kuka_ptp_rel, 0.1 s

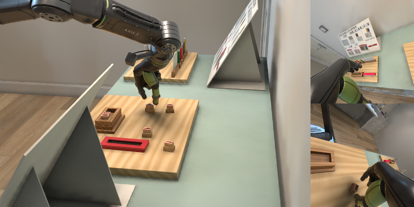R joints -65 122 39 76 155 -67 -119, 475 -357 64, 18 7 -98, -25 97 3, 23, tips 15 21 124, 16 73 125, 6 43 74, -10 40 66, -21 39 60. L joints 119 13 -82 101 83 -98 87, 425 -37 312, 0 0 -100, -100 0 0, 96, tips 15 12 123, 21 -106 124, 4 -106 125, -13 -107 122, -28 -104 102. Torso joints 349. Base. Camera 1 -1629 530, 34 88 -34, 93 -36 0

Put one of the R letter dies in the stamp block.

R: PTP_REL {A1 -0.72, A2 0.12, A3 0.14, A4 -0.07, A5 0.11, A6 0.48, A7 -0.34}
R: GRIP(18.5)
R: SET_thumb({thumb_x 0.1, thumb_y 3.8, thumb_z 0.0})
R: SET_index({index_x 0.1, index_y -5.4, index_z 0.4})
